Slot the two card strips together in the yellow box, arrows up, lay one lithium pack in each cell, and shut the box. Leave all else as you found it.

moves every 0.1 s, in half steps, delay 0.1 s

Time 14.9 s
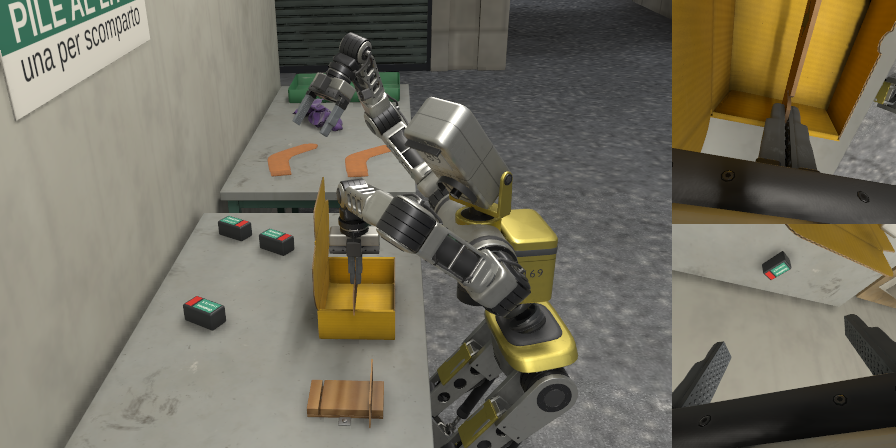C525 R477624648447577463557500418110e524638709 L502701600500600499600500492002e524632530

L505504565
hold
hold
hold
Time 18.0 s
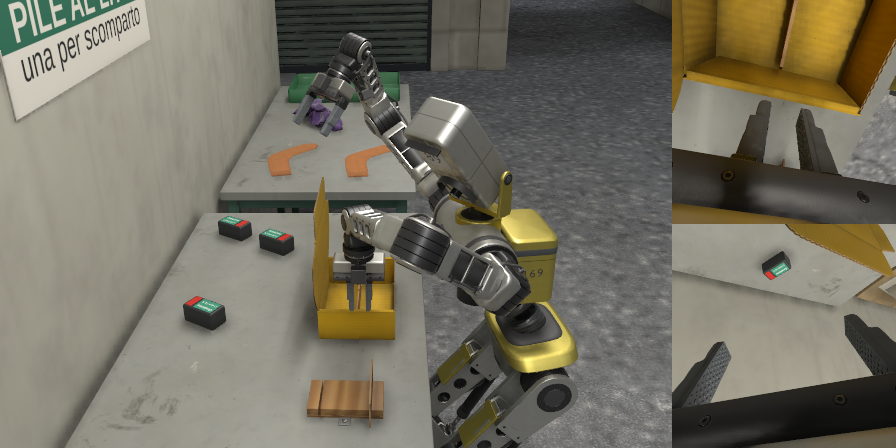C525 R477624648447577463557500418110e524638710 L504709579500600501600500492026e530637513

L508506392e568540421
L508506392e573544427
L508506392e573552435
L506506390e572558443
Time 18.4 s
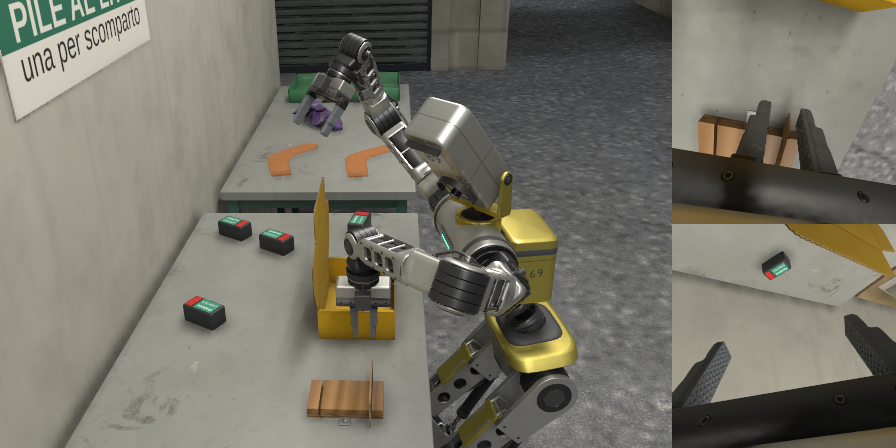C525 R477625648447577463557500418110e524638710 L506710555500600501600500492026e545647494

L504506390e568570451
L502508392e563578458
L503508398e556566472
L503504436
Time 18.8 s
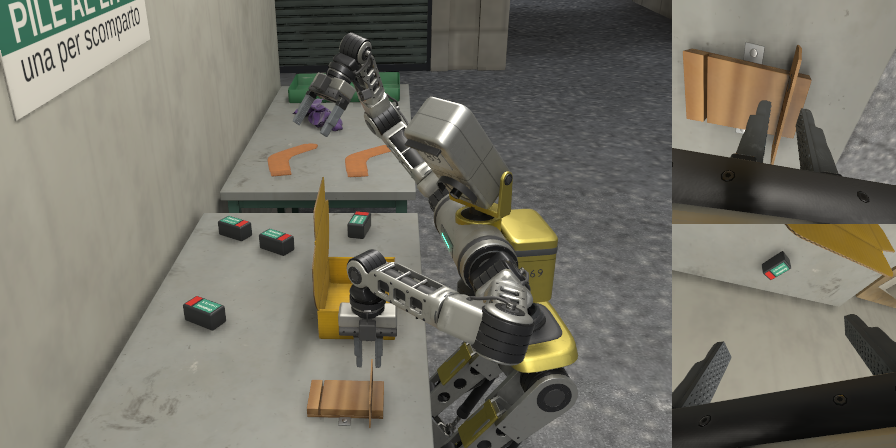C525 R477625648447577463557500418110e524638710 L507712531500600501600500492026e561663483

L500500478
hold
hold
hold
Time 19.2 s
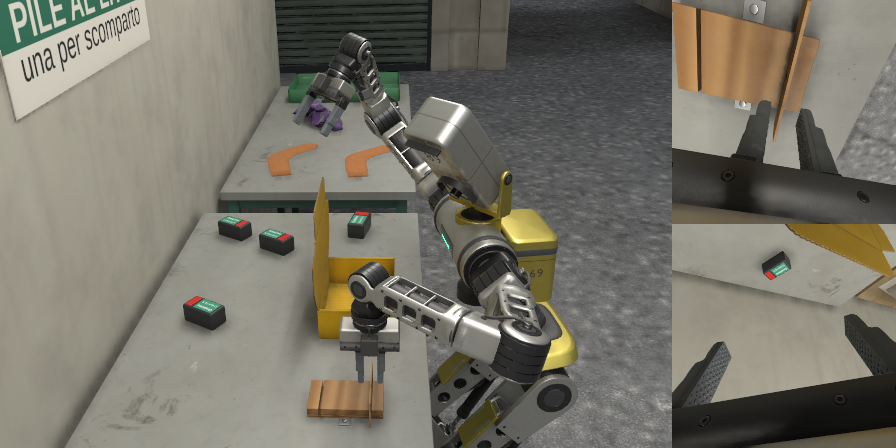C525 R477625648447577463557500418110e524638710 L507713523500600500600500492026e565667481

hold
L500532500
L500560500
L500550498
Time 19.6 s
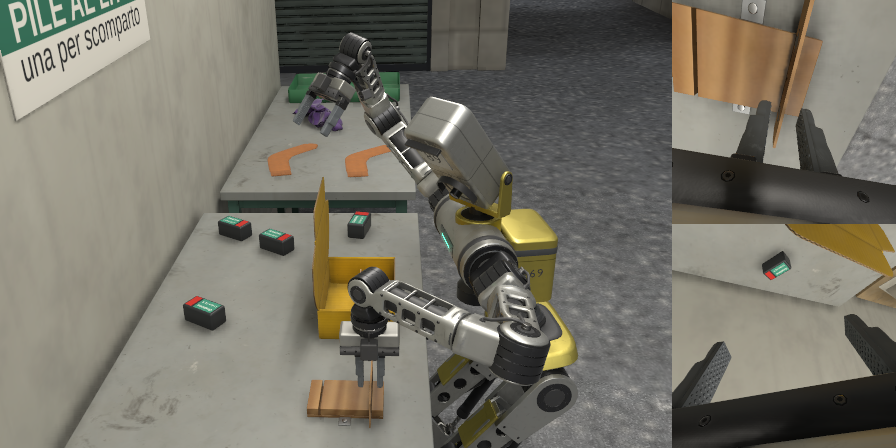C525 R477625648447577463557500418110e524638710 L507717523500600500600500492026e565668481

L498524500500500500474
L498508500
L500502500
hold
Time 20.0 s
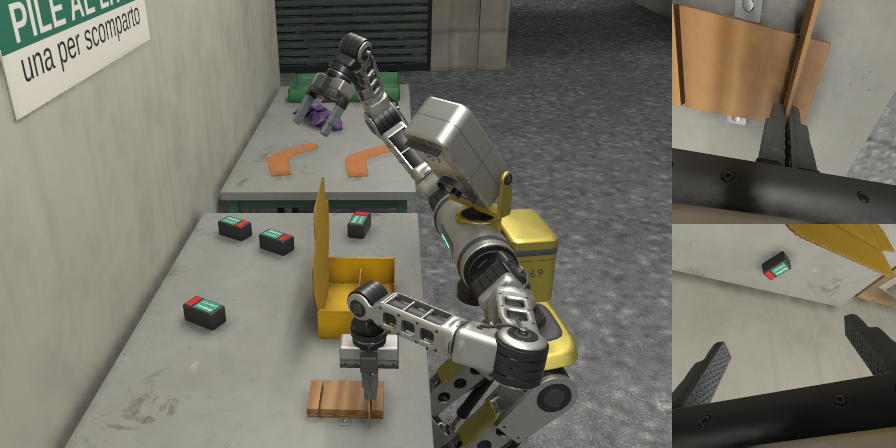C525 R477624648447577463557500418110e524638710 L507722523500600500600500492002e565670480

R496506504500502500470 L500496500
R474534530500514498500 L500472500
R450562559500526496500 L500446504
R439576570500530496500 L496440522500510500500
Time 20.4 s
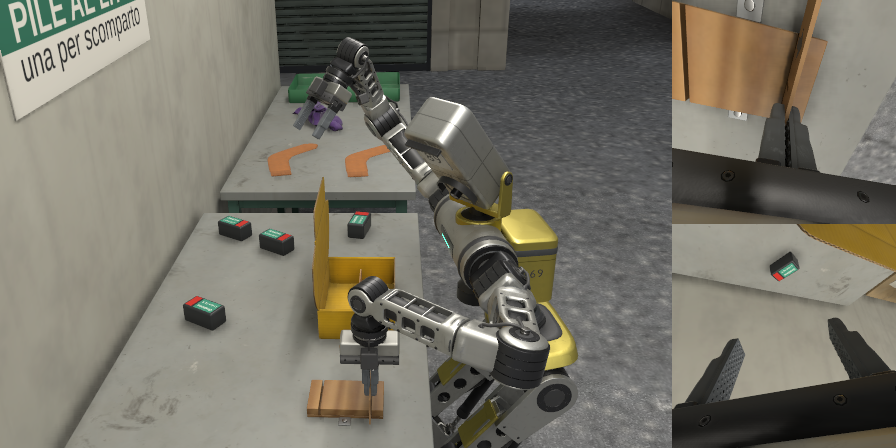C525 R473629652446577467551499414080e524640711 L507718523500600500600500492002e565670481

R439578570500530496500 L495448542500522500500
R441578570500530496500 L493458572500538498500
R441578572500532496500 L491466600502552498500
R441578572500532496500 L488476613502558498500
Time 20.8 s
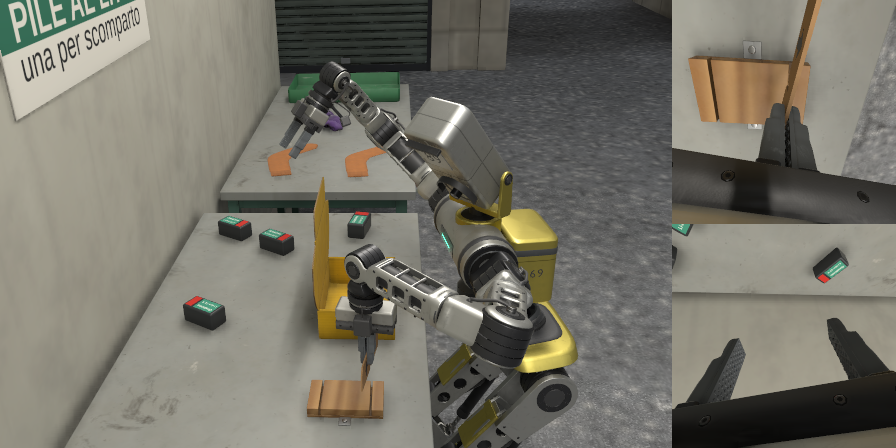C525 R460647668442579481529498404080e525651719 L506707535501600500596499470002e558661484

R443576570500530496500e509532521 L488482615502558498500
R443576570500530496500e505526514 L490484616504558498500
R441576570500532496500e499526510 L490486616504558498500
R441576570500532496500e496524506 L490488618504556500500
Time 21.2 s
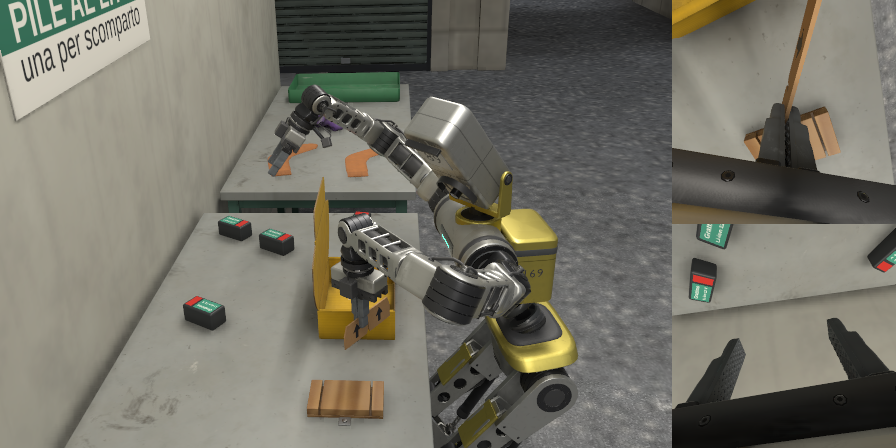C525 R447664684442581495506498400080e526658724 L504703560502600501573499432002e541649496

R443576570500530496500 L492490618506554502500
R445576570500530496500 L492494616504554502500
R443576568500532496500 L488498615502552502500e437486596
R443578568500532496500 L488500615500552502500e445488602
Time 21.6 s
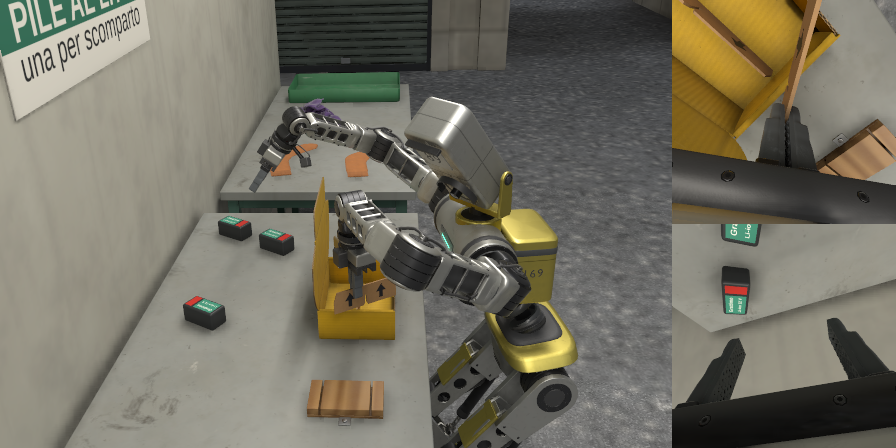C525 R434681699445583508482498402080e524663724 L502701586502600501539501408002e524643514

R443576570500530496500 L488500615500552504500e450496605
R443576570500530498500 L486502615500550504500e458504607
R443576568500530498500 L486502605500548502500e469508602
R445576568500532496500 L491502564500530502500e484508561
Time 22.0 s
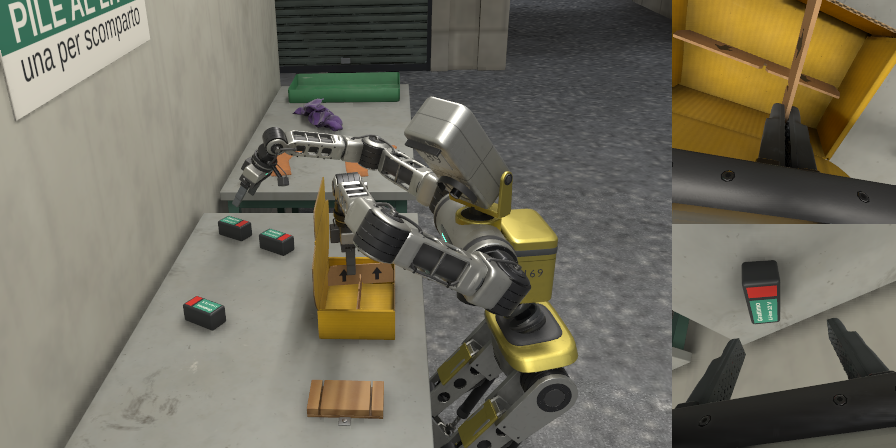C525 R422699715451585521459499409080e518667720 L499702612501600500501500400002e513642538

R450570561500530496500 L497500520
R468540534500518498500
R489512511
hold
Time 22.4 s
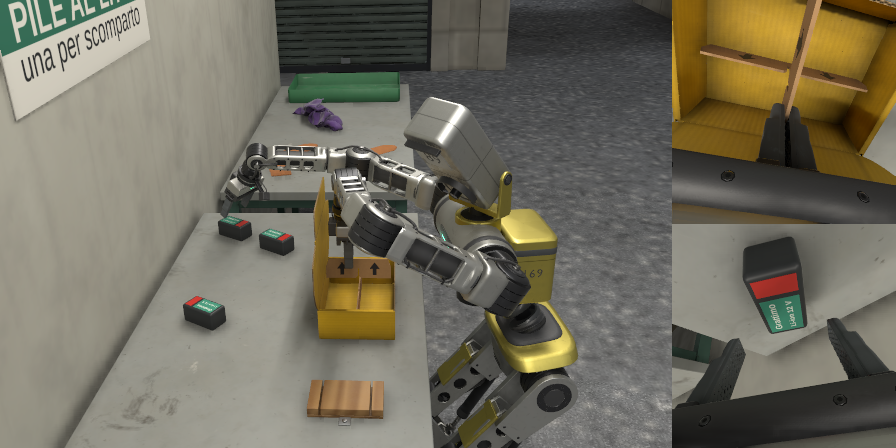C525 R413711726458586529444500417080e508671711 L498702617500600500492500400002e511643546

hold
hold
hold
R498498498
hold
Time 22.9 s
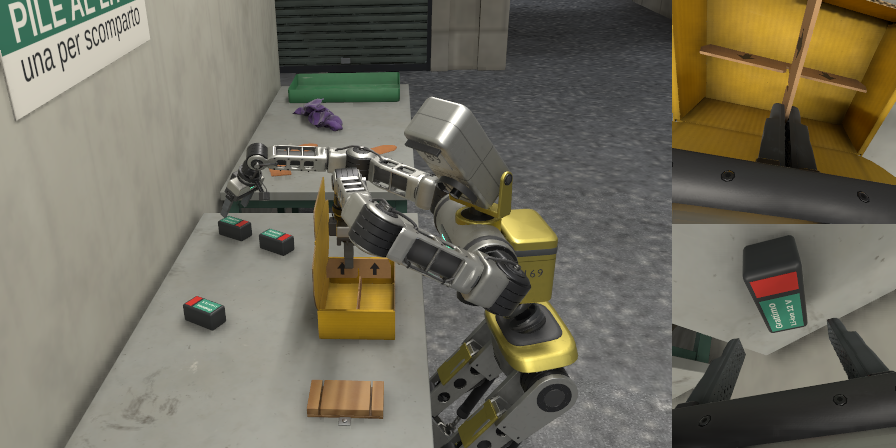C525 R413710726457586528444500417080e508671711 L498702617500600500492500400002e511643546

hold
hold
R500520500 L500532500
R500542500500502500500 L500564500
R498554500 L500568502500502500500
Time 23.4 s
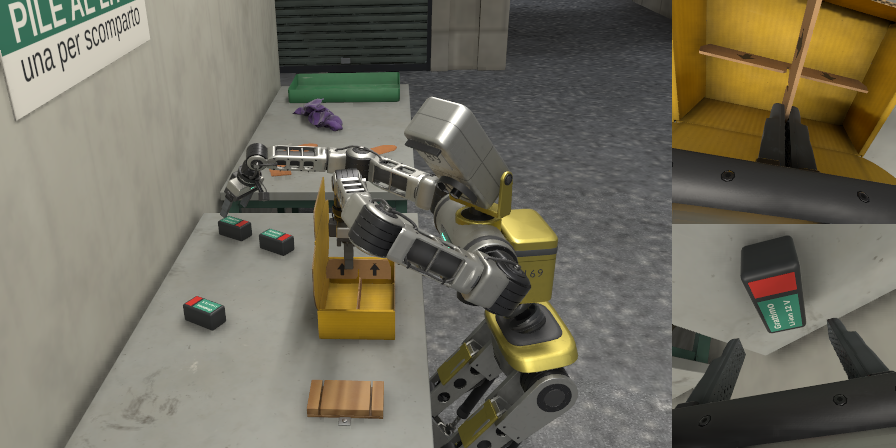C525 R413712725457586528444500417080e508672711 L499704617500600500493500400002e511644546

R498546498500502500500 L500560500
R500530500 L500556500
R500516500 L500552500
R500508500 L500534500
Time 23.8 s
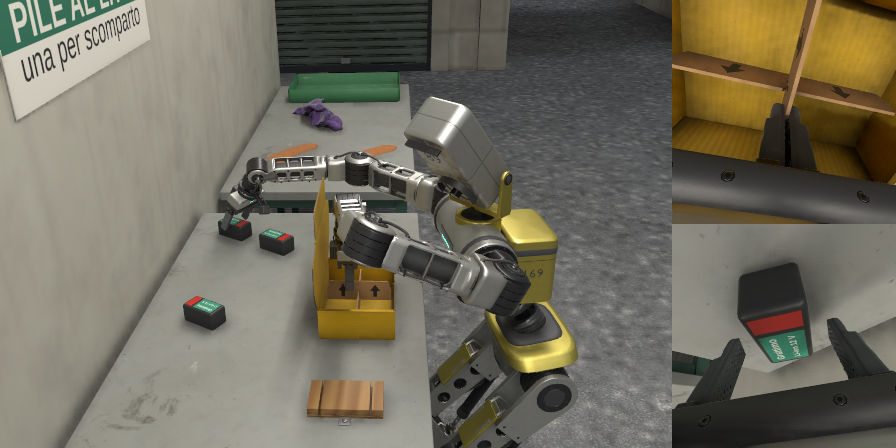C525 R413721725458586529443500418080e508676712 L498718617500600500492500400002e507650547

R500504500 L500516500e500500502
R500502500 L500506500
hold
hold
